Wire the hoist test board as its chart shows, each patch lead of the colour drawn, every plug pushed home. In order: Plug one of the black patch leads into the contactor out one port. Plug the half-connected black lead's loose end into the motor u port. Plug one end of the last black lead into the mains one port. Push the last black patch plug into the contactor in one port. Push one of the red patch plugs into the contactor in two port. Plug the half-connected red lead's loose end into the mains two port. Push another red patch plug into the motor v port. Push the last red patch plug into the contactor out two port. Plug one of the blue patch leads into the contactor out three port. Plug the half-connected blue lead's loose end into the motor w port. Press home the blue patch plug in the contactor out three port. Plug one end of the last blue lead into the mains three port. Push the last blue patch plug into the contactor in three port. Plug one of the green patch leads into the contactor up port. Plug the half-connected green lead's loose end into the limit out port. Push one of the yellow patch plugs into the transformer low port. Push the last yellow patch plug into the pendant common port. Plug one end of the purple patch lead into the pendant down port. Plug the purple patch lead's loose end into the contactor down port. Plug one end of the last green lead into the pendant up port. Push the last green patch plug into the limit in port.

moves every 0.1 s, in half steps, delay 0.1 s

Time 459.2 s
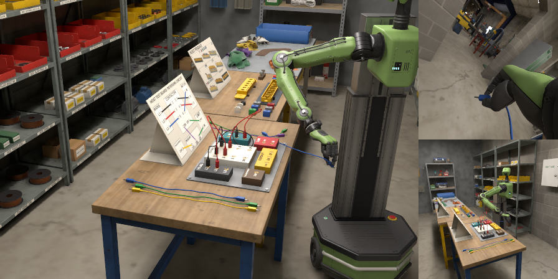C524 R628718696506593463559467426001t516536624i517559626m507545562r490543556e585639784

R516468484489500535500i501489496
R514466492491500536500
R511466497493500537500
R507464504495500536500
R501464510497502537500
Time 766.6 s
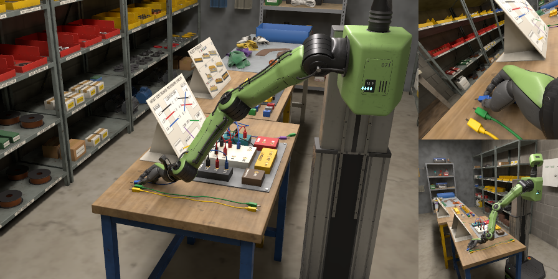C524 R440720651418557498496499600000t516535624i519557626m507544569r490541562e525642647

R500494500
R500490500500500503500t502520493i500480492m500500497r500501497
R503486500500500503500t502513496i499487495m500500497r500501497
R503486500500500506500t503511497i500489496m500500497
R503486500m500500497r500501498
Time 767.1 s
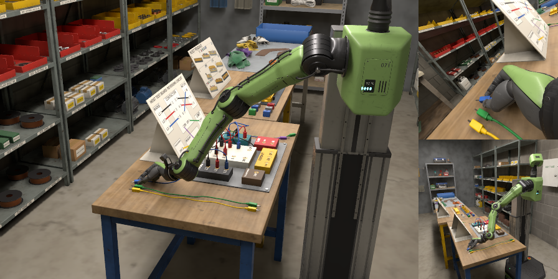C524 R440718651416555497496500600001t513535624i516557626m507544565r490542558e524640649

R503486500501500504500m500501498
R503486500501500504500r500501499
R504486499501500504500
R506486498501500504500
R506484500501502504500
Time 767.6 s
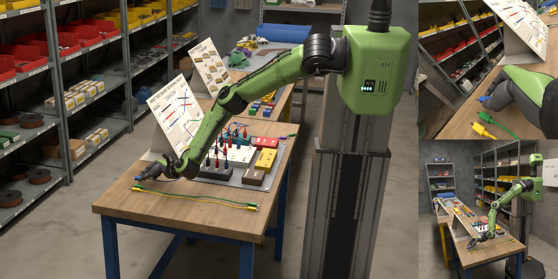C524 R441714651415552498496499600002t513534625i516557626m507545563r490543556e523637651

R506484500501502504500
R507484499501502504500
R510484499501502504500
R510482502502502506500
R510482499502502506500
